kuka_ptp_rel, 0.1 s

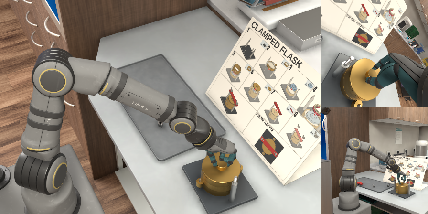R joints 138 -19 115 115 21 21 -3, 497 -143 93, 0 -2 -100, 86 -50 1, 11, tips 13 23 104, 14 56 105, 5 38 52. Torso joints 529. Base. Camera 27 -698 1038, 32 62 -72, 89 -46 0

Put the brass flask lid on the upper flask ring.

GRIP(10.7)
SET_thumb({thumb_x 1.1, thumb_y -1.2, thumb_z 0.0})
SET_index({index_x 0.4, index_y 2.1, index_z 0.1})
